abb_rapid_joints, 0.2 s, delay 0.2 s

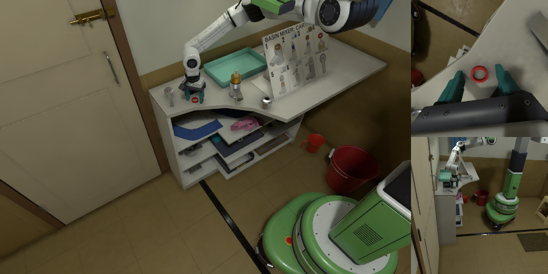R joints 11 77 -121 69 -92 57 -62, 788 222 812, 0 1 -100, 83 56 0, 63. Torso joints 520. Base. Camera 6 673 1587, 54 -35 -77, -58 -81 -4
MoveAbsJ [11.0,76.7,-120.7,69.3,-92.5,56.6,-61.7], vmax, fine, tool0;
g_MoveTo 63.3;
Set_torso [520.2];
Set_base [0.0,0.0,0.0];

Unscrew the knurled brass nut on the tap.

MoveAbsJ [14.2,83.5,-118.9,78.2,-90.7,60.1,-58.5], vmax, fine, tool0;
Set_base [-0.1,-0.1,0.0];
